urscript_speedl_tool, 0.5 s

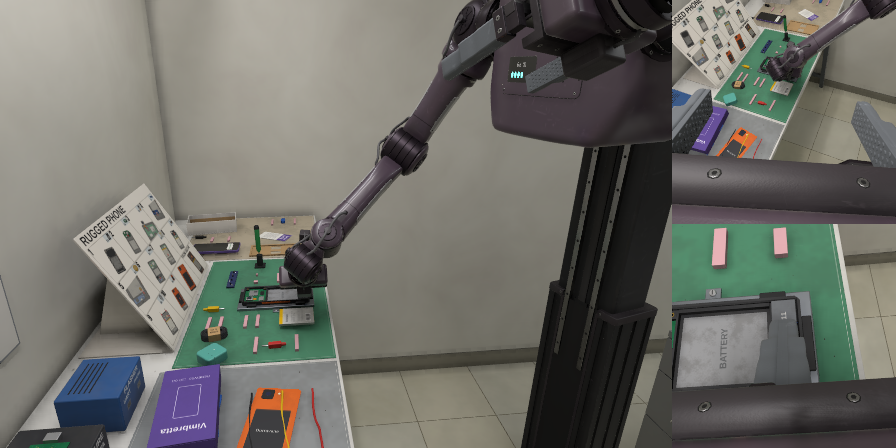R -87 527 994, -8 66 75, 99 0 10, 0. L 169 6 477, -44 45 78, 89 13 43, 110. Base. Camera 562, 0 34 94, 100 0 0

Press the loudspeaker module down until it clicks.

speedl(in_tool([-0.013, 0.001, 0.008, 0.00, 0.00, 0.00]), a=5) # right
rq_move(255) # right
speedl(in_tool([-0.001, 0.001, -0.002, 0.00, 0.00, 0.00]), a=5) # left
rq_move(0) # left
set_base([0.000, 0.000, 0.000])
